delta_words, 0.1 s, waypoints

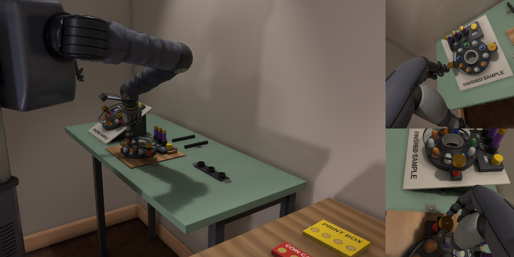R -263 456 1456, 0 100 0, -12 0 99, 13, tips 14 27 125, 15 67 126, 6 43 74, -10 40 66, -21 39 59. L -518 253 1527, 0 100 0, -66 1 -75, 96, tips 15 12 123, 21 -106 124, 4 -106 125, -13 -107 122, -28 -104 102. Base. Camera 526, 0 29 96, 100 -1 0

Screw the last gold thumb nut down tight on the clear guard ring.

R down 1 away 1 cw 8 close 3t501504499i501495498m500500500r500500498l499500499 L left 1 B500500499
